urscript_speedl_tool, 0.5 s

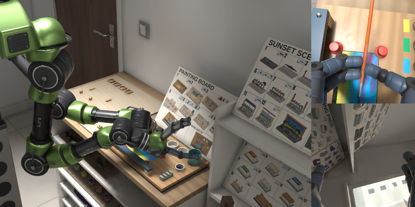R 129 822 1150, 96 -24 -11, -24 -97 2, 126, tips 0 -75 146, 12 74 147, -12 74 147. L -62 1079 1498, -31 87 39, 78 -1 63, 1, tips 0 10 129, 12 -8 130, -12 -8 130. Base. Camera 1952, 1 51 86, 100 -1 0

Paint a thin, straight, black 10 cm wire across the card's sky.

speedl(in_tool([0.000, 0.000, 0.000, 0.00, 0.00, 0.00]), a=5) # right
rq_move(0) # right
set_thumb([0.000, 0.000, 0.000]) # right
set_index([0.000, 0.000, 0.000]) # right
set_middle([0.000, 0.000, 0.000]) # right
speedl(in_tool([0.052, 0.000, 0.031, 0.00, 0.00, 0.00]), a=5) # left
rq_move(255) # left
set_thumb([0.000, -0.001, -0.003]) # left
set_index([0.000, 0.000, 0.000]) # left
set_middle([0.000, 0.000, 0.000]) # left
set_base([0.000, 0.000, 0.000])
